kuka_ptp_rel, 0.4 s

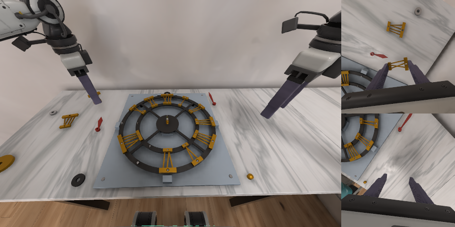R joints 114 63 -89 106 -73 109 15, 405 -320 117, 0 0 -100, 52 -86 0, 77. L joints 111 47 -100 81 -77 98 -19, 519 303 78, 1 1 -100, 80 59 1, 67. Torso joints 205. Base. Head 0 46. Camera 151 0 355, 70 0 -72, 0 -100 0

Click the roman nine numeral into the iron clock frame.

R: PTP_REL {A1 -0.04, A2 0.03, A3 -0.02, A4 0.03, A5 -0.03, A6 -0.05, A7 -0.01}
L: PTP_REL {A1 3.71, A2 -2.47, A3 -1.38, A4 15.29, A5 5.03, A6 -3.56, A7 45.02}
L: GRIP(57.2)
